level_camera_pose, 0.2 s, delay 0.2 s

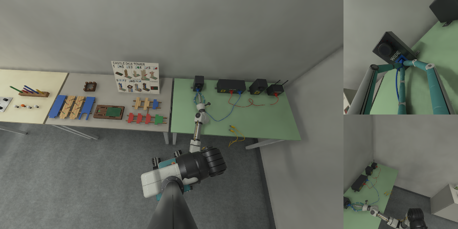R 254 1056 689, -7 9 99, 20 98 -7, 7, tips 0 -4 199, 13 8 200, -5 9 199. Base. Camera 1099, 0 92 40, 100 0 0
R563764422493509599520598493007t500500500i500500500m500500500 B500500500

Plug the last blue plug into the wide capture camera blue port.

R563764422493509599520598492004t500488500i499499500m493498500
